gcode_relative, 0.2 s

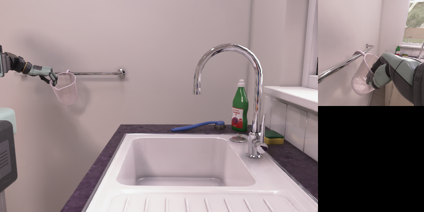R 678 -22 1099, 57 -25 -78, 0 -95 31, 0, tips 16 37 123, 21 51 125, 5 49 123, -13 50 122. Camera -770 -629 1228, 98 3 -17, 3 -100 0

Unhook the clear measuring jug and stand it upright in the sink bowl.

G91 G1 X-0.6 Y-0.2 Z1.6
M100 (index) -0.6 -2.2 -1.2
M100 (middle) -0.7 -1.2 -0.3
M100 (ring) 0.8 -1.9 0.4
